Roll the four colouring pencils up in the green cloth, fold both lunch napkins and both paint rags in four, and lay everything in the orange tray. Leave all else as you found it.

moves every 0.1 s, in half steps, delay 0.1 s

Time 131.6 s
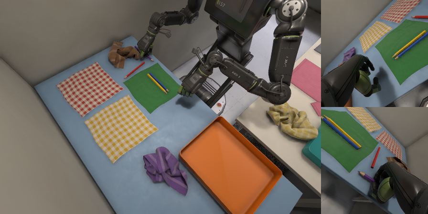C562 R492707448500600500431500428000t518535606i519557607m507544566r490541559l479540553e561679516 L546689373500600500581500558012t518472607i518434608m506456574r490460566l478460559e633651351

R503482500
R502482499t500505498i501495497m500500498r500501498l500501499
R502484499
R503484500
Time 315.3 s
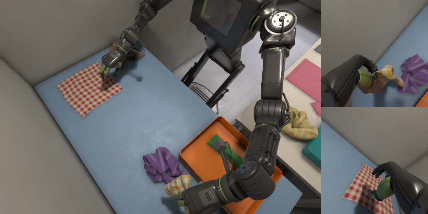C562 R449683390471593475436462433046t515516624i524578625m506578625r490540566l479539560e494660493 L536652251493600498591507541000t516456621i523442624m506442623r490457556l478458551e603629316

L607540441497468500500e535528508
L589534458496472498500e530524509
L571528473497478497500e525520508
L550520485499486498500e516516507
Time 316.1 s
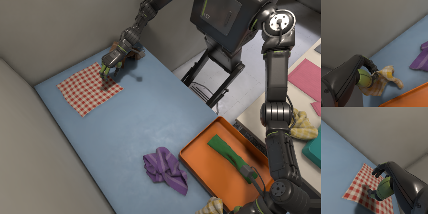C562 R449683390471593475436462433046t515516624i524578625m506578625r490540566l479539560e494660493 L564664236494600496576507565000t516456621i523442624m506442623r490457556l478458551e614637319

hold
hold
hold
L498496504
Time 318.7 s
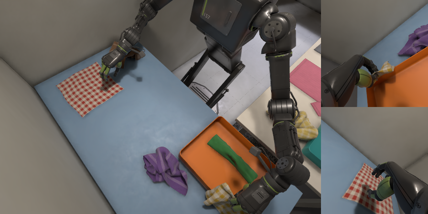C562 R449684390471593475436462433046t515516624i524578625m506578625r490540566l479539560e494660493 L580675252490599491575514565000t516456621i523442624m506442623r490457556l478458551e635653333

L525520524497500505500
L523524522497500505500
L522524521495500504500
L522524521497500503500
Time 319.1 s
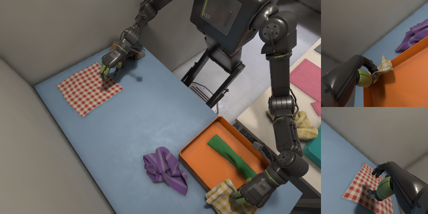C562 R449684390471593475436462433046t515516624i524578625m506578625r490540566l479539560e494660493 L585680256486598488574519564000t516456621i523442624m506442623r490457556l478458551e641658340

L522524521495500504500
L522524521497500505500
L519526520497500505500
L517522517495500504500
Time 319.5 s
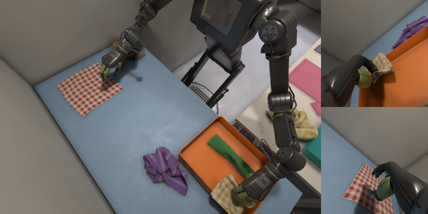C562 R449684390471593475436462433046t515516624i524578625m506578625r490540566l479539560e494660493 L590686260483597485573523564000t516456621i523442624m506442623r490457556l478458551e645662348

L515518516497500503500
L514516514497500503500
L514518514
L513518513497500503500
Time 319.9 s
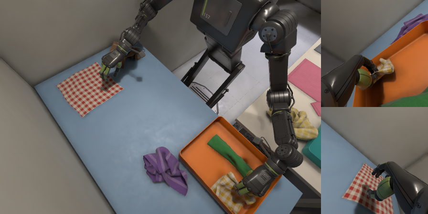C562 R449684390471593475436462433046t515516624i524578625m506578625r490540566l479539560e494660493 L593691263480597483573526563000t516456621i523442624m506442623r490457556l478458551e647665353

L513516513497500503500
L514518514498500504500
L513516513497500505500
L510514512
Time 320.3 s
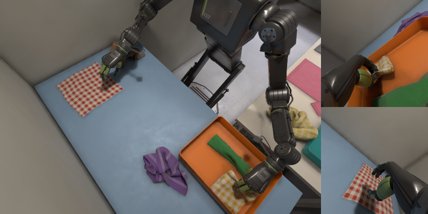C562 R449684390471593475436462433046t515516624i524578625m506578625r490540566l479539560e494660493 L596696265478596481572529563000t516456621i523442624m506442623r490457556l478458551e648667358

L506508508498500501500
L504502505
hold
hold
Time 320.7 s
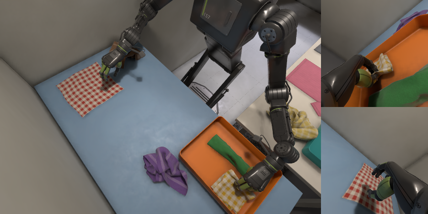C562 R449684390471593475436462433046t515516624i524578625m506578625r490540566l479539560e494660493 L597698267477595480572531562000t516456621i523442624m506442623r490457556l478458551e648668361

hold
Lt500499499i500502499m499500500r500501502l500501501
Lt500511502i501495501m500493501r500503504l500501503
Lt499519503i501489501m500489502r500502508l501503506
Lt499518503r500501505l501502507
hold
Lt500504500r500500502
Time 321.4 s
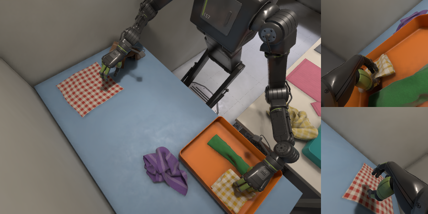C562 R449684390471593475436462433046t515516624i524578625m506578625r490540566l479539560e494660493 L597698267477595480572531562024t515472624i524433625m506432625r490459563l479461557e648668361

hold
Lr500500502
Lr500500502
hold
L501496502
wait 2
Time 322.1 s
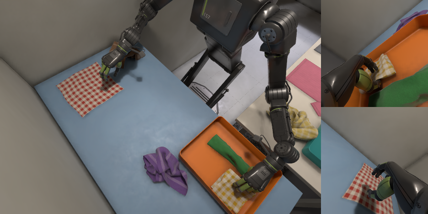C562 R449684390471593475436462433046t515516624i524578625m506578625r490540566l479539560e494660493 L597697267477595480572531562030t515476624i524431625m506431625r490460566l479461559e648668361

L501496504
hold
hold
L501496502
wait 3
L500496503
hold
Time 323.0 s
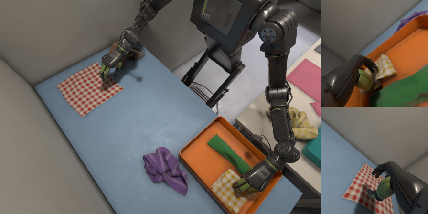C562 R449684390471593475436462433046t515516624i524578625m506578625r490540566l479539560e494660493 L598697267477595480572531562030t515476624i524431625m506431625r490460566l479461559e649668361

L503496503
hold
hold
L500496503
L501494504
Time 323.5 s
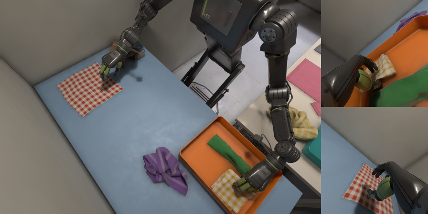C562 R449684390471593475436462433046t515516624i524578625m506578625r490540566l479539560e494660493 L598697267477595480572531562030t515476624i524431625m506431625r490460566l479461559e649668361

L504492505
L507490505
L509486508
L509484511
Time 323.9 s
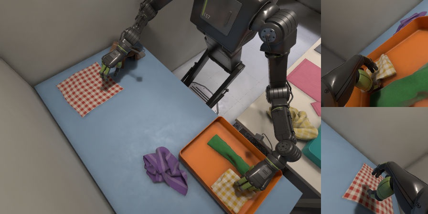C562 R449684390471593475436462433046t515516624i524578625m506578625r490540566l479539560e494660493 L598696268477595480572531562030t515476624i524431625m506431625r490460566l479461559e650667361

L509484511
L508484509
L509482508
L510476510e505500503
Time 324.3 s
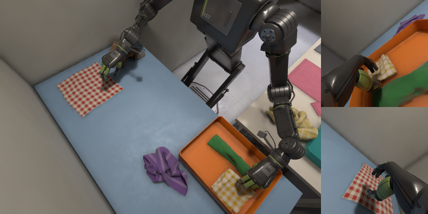C562 R449683390471593475436462433046t515516624i524578625m506578625r490540566l479539560e494660493 L600693269477595480572531562030t515476624i524431625m506431625r490460566l479461559e652667363

L510470510
L510468512
L507464512t500506500i500494500m500493500
L496466517t500508500i500492500m500492500
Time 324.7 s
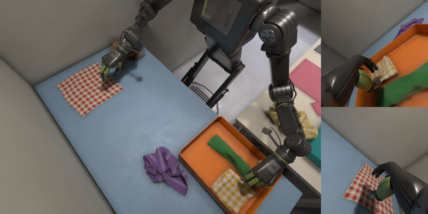C562 R449684390471593475436462433046t515516624i524578625m506578625r490540566l479539560e494660493 L603687271477595480572531562030t515476624i524431625m506431625r490460566l479461559e654666364

L479464522m500493500
L456460531502500499500
L439454539503500497500
L433452542
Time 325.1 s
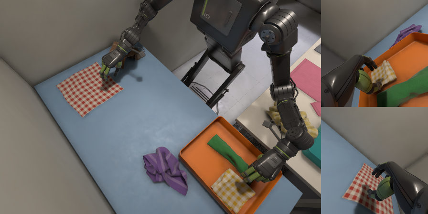C562 R449683390471593475436462433046t515516624i524578625m506578625r490540566l479539560e494660493 L598679276477595480572530563045t515483624i524423625m506423625r490460566l479461559e655666364

L433452542502502499500
L435452543503502497500
L435452543e472502472
L433452542502500499500e466502468
